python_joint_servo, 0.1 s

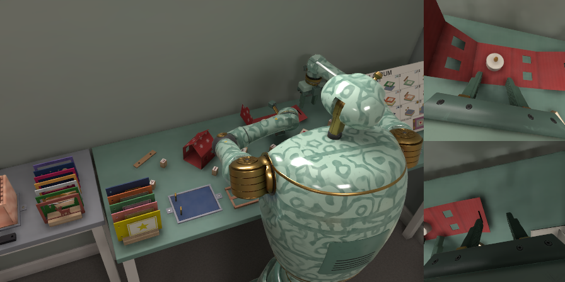R joints 85 22 -66 50 105 -115 54, 653 -245 59, 0 -1 -100, 15 -99 1, 52. L joints 72 3 -82 83 54 -103 113, 578 -45 17, 62 2 -78, 4 -100 0, 52. Torso joints 255. Base. Camera -565 529 1172, 69 -19 -70, -25 -97 2
right.servo_j([1.481, 0.392, -1.144, 0.880, 1.826, -2.007, 0.934])
right.gripper.move(0.052)
left.servo_j([1.255, 0.046, -1.433, 1.453, 0.950, -1.804, 1.980])
left.gripper.move(0.052)
torso.move(0.255)
base.move(0.000, 0.000, 0.000)

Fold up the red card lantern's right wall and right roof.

right.servo_j([1.429, 0.360, -0.991, 0.873, 1.742, -2.093, 0.949])
left.servo_j([1.251, 0.049, -1.435, 1.438, 0.951, -1.777, 1.966])
torso.move(0.253)
